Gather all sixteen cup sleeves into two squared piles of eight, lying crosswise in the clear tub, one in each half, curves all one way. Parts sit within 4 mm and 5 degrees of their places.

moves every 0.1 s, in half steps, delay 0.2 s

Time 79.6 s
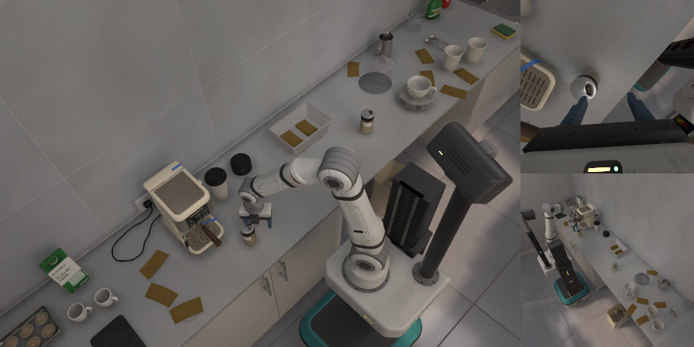C553 R458847443500600501599500483074e525729418

R428524391498536500500
R420528396498538500500
R408532405500538502500
R401534414500540502500
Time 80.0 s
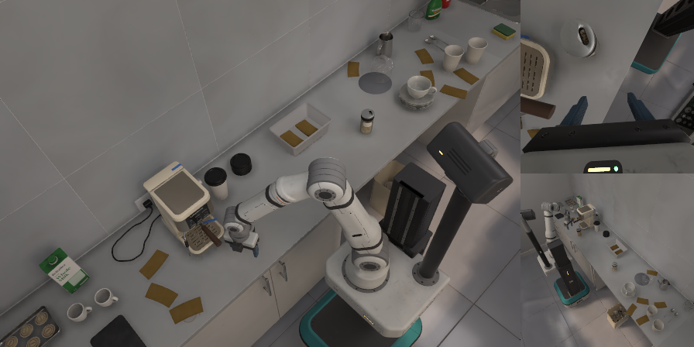C553 R444852420501600501591500459074e514733412

R392534423498544502500
R387536430498544500500
R385536436500544500500
R384536440500544502500
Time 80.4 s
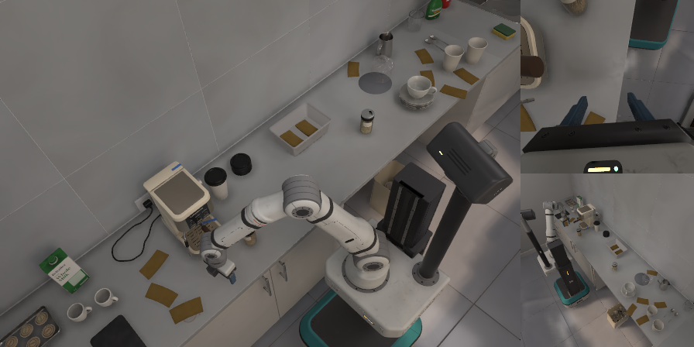C553 R423859403501600501575500433074e496743405

R386536444500544502500
R391534449500542502500
R412528460500534502500
R437520472500524502500
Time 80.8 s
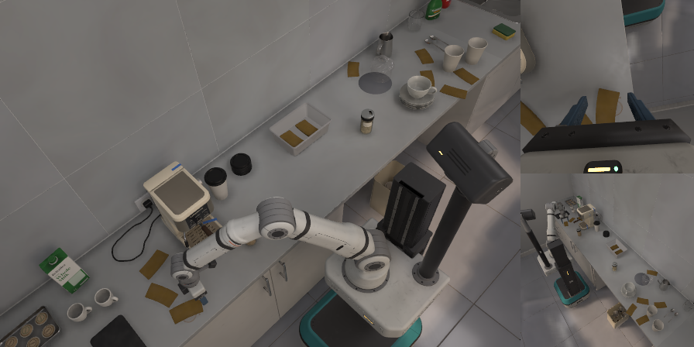C553 R400866391501600501550500413074e478759399

R461512485500514502500
R477508491
R490504497500502502500
R498502500
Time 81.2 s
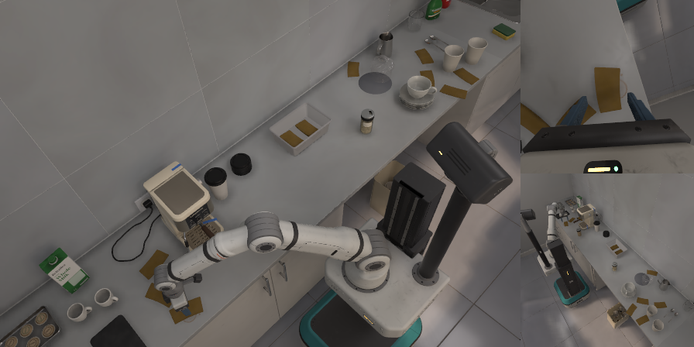C553 R391869386500600501539501408074e472767397

hold
hold
R498522500498500500500
R498544498
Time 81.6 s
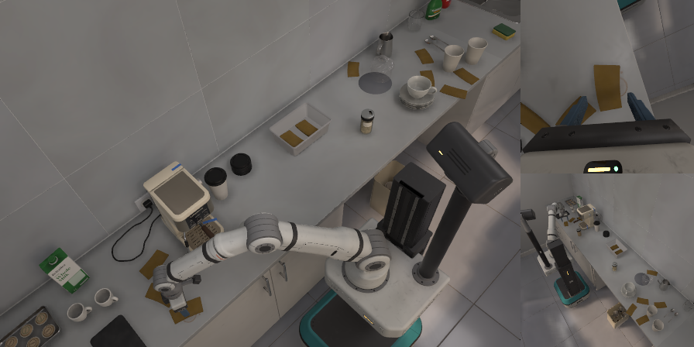C553 R390869386500600501539501408074e472767397

R496554500498500500500
R498548500
R500538500
R502528500500498500460
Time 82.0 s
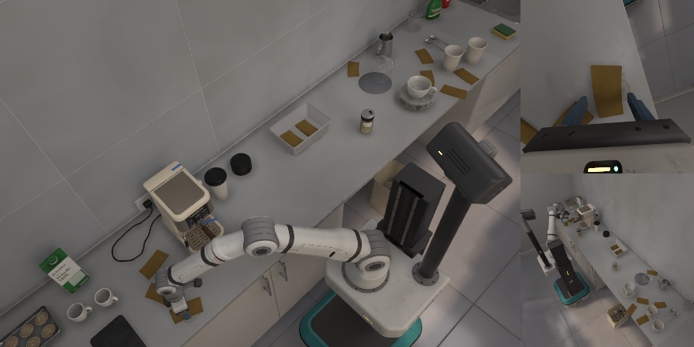C553 R390879386500600500539500408074e469772397

R500516500500498500460
R500508500500500500460
R500504500500500500460
R500504498500500500460
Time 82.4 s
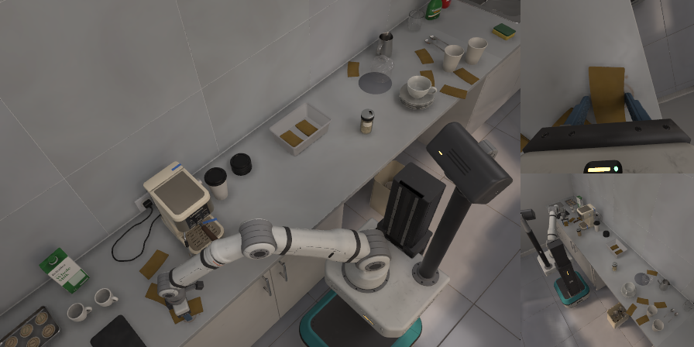C553 R390883386500600500540500408059e468775396

R502504498500500500490
R502504500500500500490
R502504500500500500490
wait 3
R500476500
R502446502
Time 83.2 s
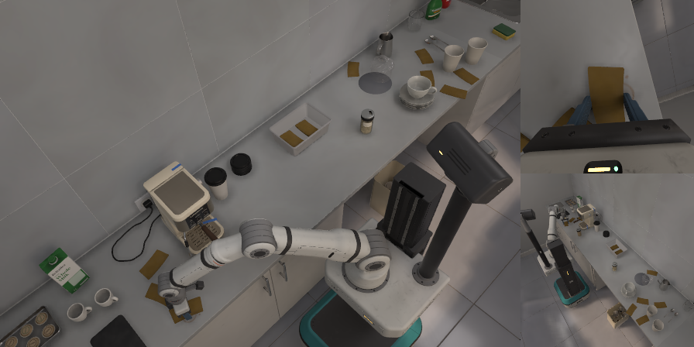C553 R390883386500600500540500408058e468774396

R521420511500496500500
R548416522500490498500
R572422537500482498500
R591436547500478498500
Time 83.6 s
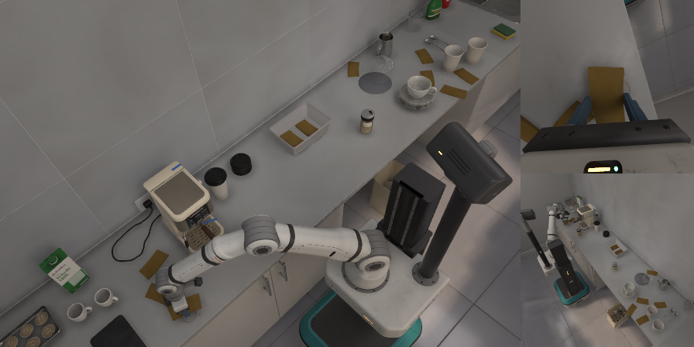C553 R392871388500600500542500409058e474764398

R604448555500476500500
R608456559500474500500
R610462561500472498500
R607468565500472498500
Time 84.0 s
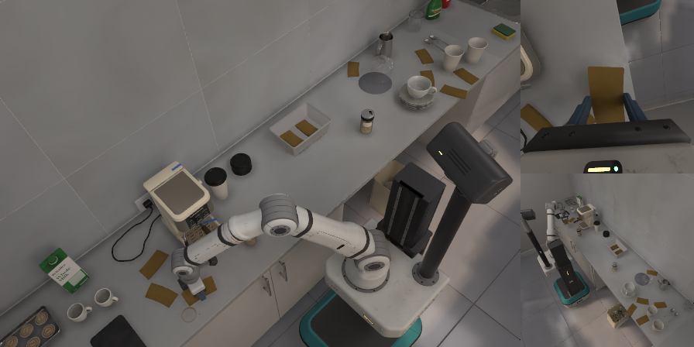C553 R412858398499600500555500417058e491746404

R605470569500472498500
R602472574500472498500
R595474584500470498500
R586478595500468498500
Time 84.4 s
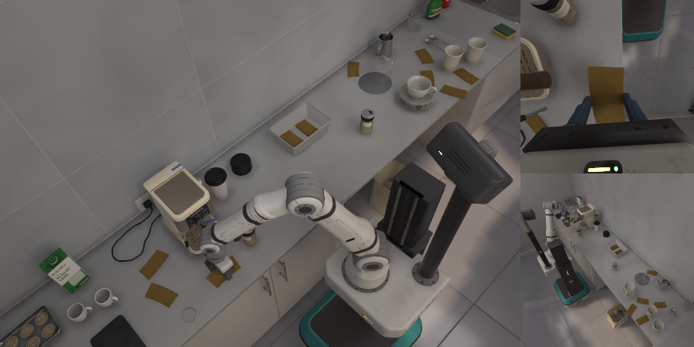C553 R434851412500600499571500430058e509735410

R574482603500468498500
R566484610500468498500
R557488615502468500500
R551490619502468500500
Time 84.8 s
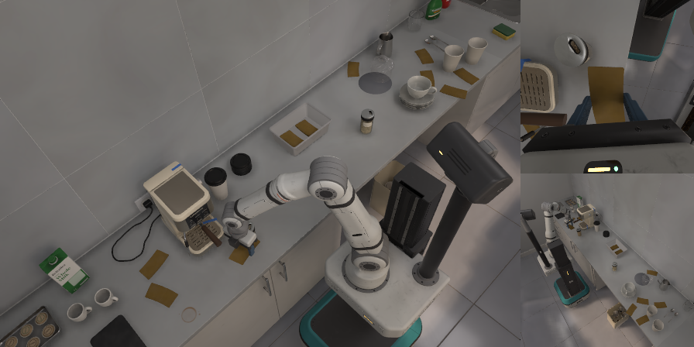C553 R451847432500600499585499448058e522730417

R546494622502468498500
R542496624502468498500
R540498623500468500500
R540500625500468500500
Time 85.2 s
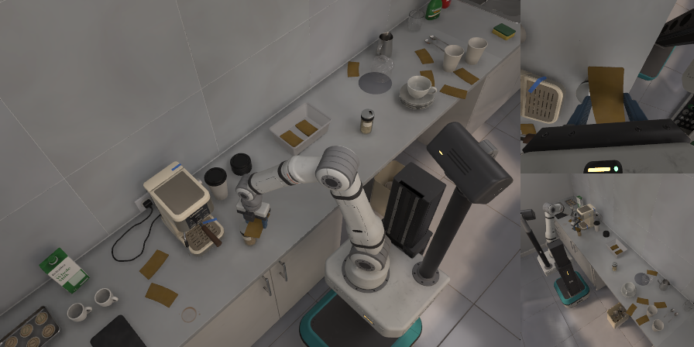C553 R461845457500600499595499469058e526730424

R537502627502468500500
R535502627502468498500
R535500627502470498500
R535502627502470500500
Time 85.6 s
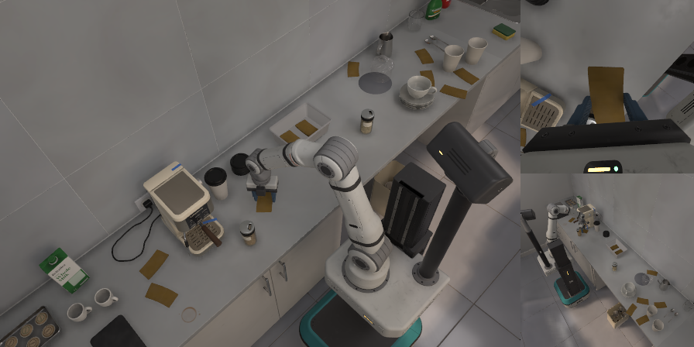C553 R469845483500600499600500491058e525732435

R535504627502468500500
R535504627502468500500
R535504627500470500500
R535506627500470500500
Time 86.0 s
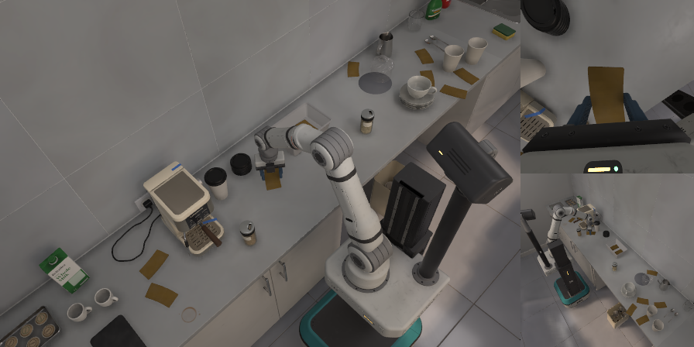C553 R476845509500600500599500514058e524738449

R535508627502470500500
R533510627502470500500
R534512625502470500500
R536518625502468500500
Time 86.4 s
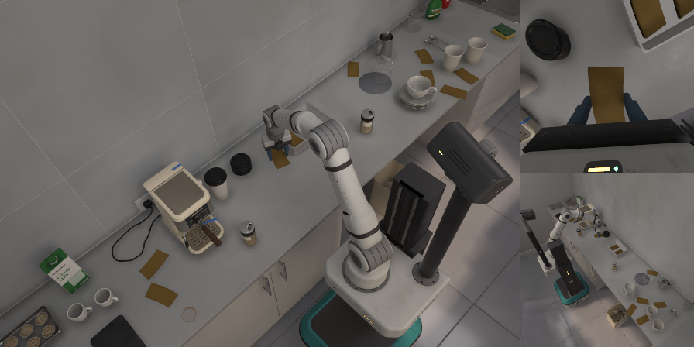C553 R484846536500600500594500535058e523748465

R536524623502470500500
R536532619502472500500
R535550611502474500500
R533568595502478500500
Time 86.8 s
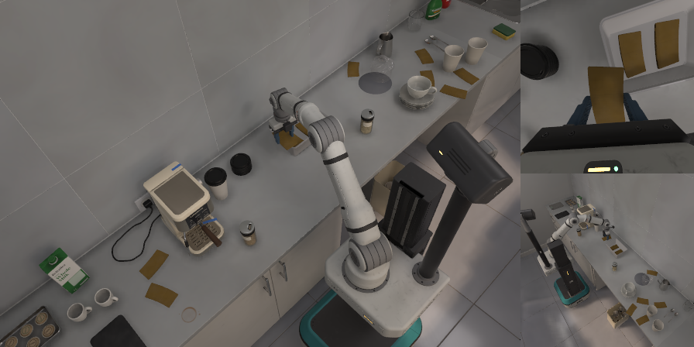C553 R491850561500600500584500555058e524764482

R527588564500486500500
R518598534
R509586513502498500500
R502562504
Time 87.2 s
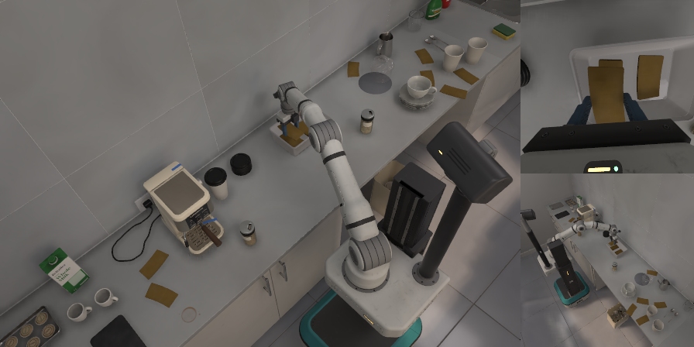C553 R497866578500600499575500566058e525783495

R500536500
R498520500
R500510500
hold
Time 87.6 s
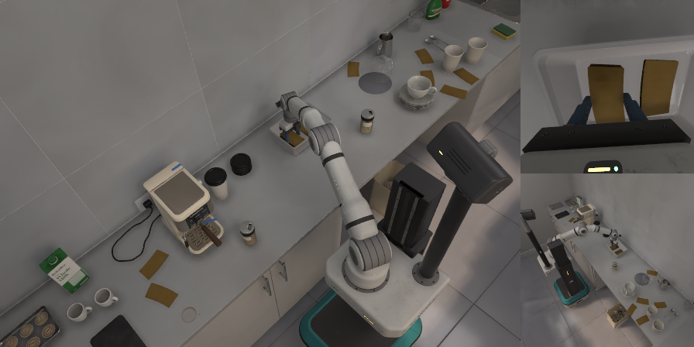C553 R498877580500600500575500566058e525787496

hold
hold
R498498498500500500510
R498498498500500500507
hold
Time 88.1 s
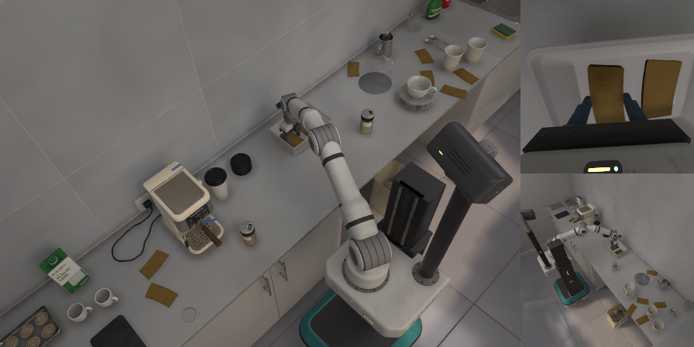C553 R498878580500600500575500566058e525787496

R500500500
hold
hold
R500486500500500500509
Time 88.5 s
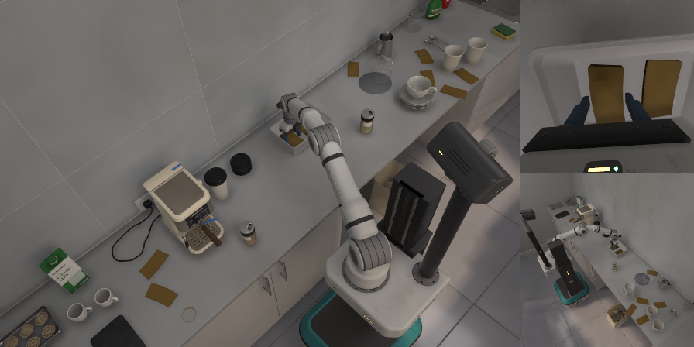C553 R498878579500600500575500566065e525787496

R500460500
R497428492
R491404477
R477398453500498500500
R462410427500496498500
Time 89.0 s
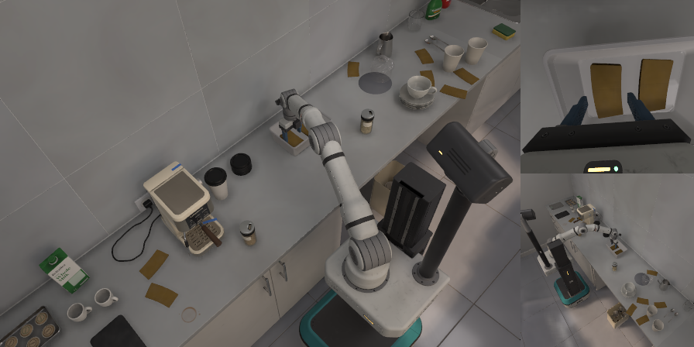C553 R497868578500600501575500566074e525779493

R449428405498494498500
R442444397498494500500
R440456392
R439462388500496500500
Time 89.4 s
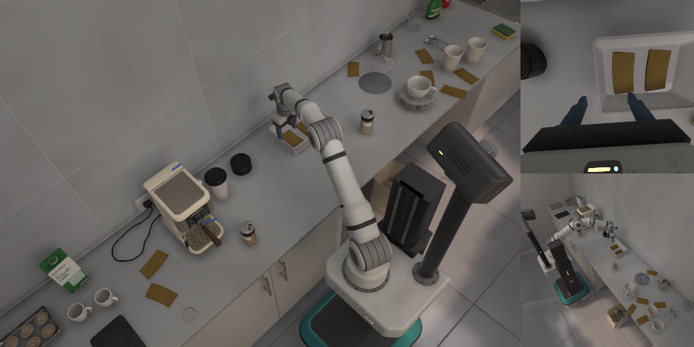C553 R489850562501600501573499568074e523760478

R437466386498494500500
R437470388498494500500
R436474390498496500500
R437474388498496500500
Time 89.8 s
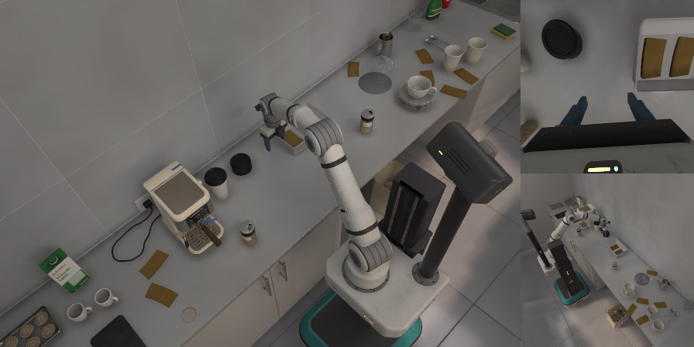C553 R476842539500600501571499571074e520748462

R437474386498496500500
R437476388500494500500
R437478388500494500500
R435478388498494500500
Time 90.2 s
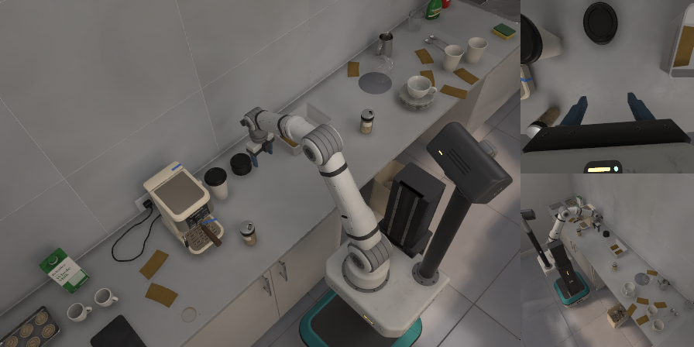C553 R463837515501600501568499573074e518740448

R435480388
R435480388498496502500
R435482388500494502500
R435482388500494500500
